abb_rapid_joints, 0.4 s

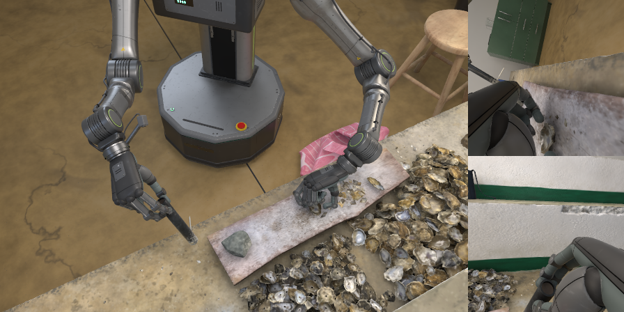R joints 59 -8 63 31 -63 12, 815 165 289, 0 61 -79, 91 33 26, 18, tips 19 37 147, 29 72 149, 8 73 149, -12 51 67, -26 50 60. L joints 0 52 93 89 -52 -95, 576 530 50, 57 11 -82, -28 96 -7, 29, tips 19 -23 129, 19 -88 130, 7 -52 86, -11 -48 75, -26 -47 68. Torso joints 384. Camera 1188 490 1153, -54 -20 -82, -32 95 -2
T_ROB_R: MoveAbsJ [59.4,-8.2,63.1,31.3,-62.6,11.8], vmax, fine, tool0;
T_ROB_R: g_MoveTo 17.9;
T_ROB_R: Set_thumb [18.5,37.0,147.3];
T_ROB_R: Set_index [28.7,72.1,149.2];
T_ROB_R: Set_middle [7.9,73.1,149.0];
T_ROB_R: Set_ring [-11.9,51.1,66.6];
T_ROB_R: Set_little [-26.1,49.6,60.5];
T_ROB_L: MoveAbsJ [0.4,52.4,92.7,88.7,-51.7,-95.2], vmax, fine, tool0;
T_ROB_L: g_MoveTo 29.3;
T_ROB_L: Set_thumb [18.9,-22.7,129.0];
T_ROB_L: Set_index [19.3,-87.8,130.0];
T_ROB_L: Set_middle [7.2,-51.8,85.6];
T_ROB_L: Set_ring [-11.3,-48.5,74.6];
T_ROB_L: Set_little [-25.5,-46.7,68.0];
Set_torso [384.2];

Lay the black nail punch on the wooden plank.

T_ROB_R: g_MoveTo 2.8;
T_ROB_R: Set_thumb [22.1,61.3,139.1];
T_ROB_R: Set_index [25.7,59.3,145.0];
T_ROB_R: Set_middle [7.2,61.3,144.1];
T_ROB_R: Set_ring [-12.3,51.3,66.7];
T_ROB_R: Set_little [-25.6,49.4,60.7];
T_ROB_L: MoveAbsJ [0.2,52.8,93.2,88.8,-51.6,-94.7], vmax, fine, tool0;
T_ROB_L: g_MoveTo 31.8;
T_ROB_L: Set_thumb [19.1,-21.2,131.1];
T_ROB_L: Set_index [19.1,-90.0,132.0];
T_ROB_L: Set_middle [7.2,-51.8,88.3];
T_ROB_L: Set_ring [-11.7,-48.4,77.9];
T_ROB_L: Set_little [-25.5,-46.3,70.4];
